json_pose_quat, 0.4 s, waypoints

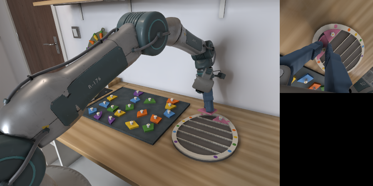R 661 339 61, 5 -28 -96, -37 -90 24, 12. Base. Camera 226 -283 496, 19 88 -43, 97 -24 -7
{"arm": {"position": [0.661, 0.339, 0.061], "rotation": [0.134, 0.972, -0.184, 0.053], "gripper": 0.012}, "base": [0.000, 0.000, 0.000]}

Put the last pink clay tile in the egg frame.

{"arm": {"position": [0.666, 0.335, 0.059], "rotation": [0.134, 0.975, -0.168, 0.057], "gripper": 0.008}}
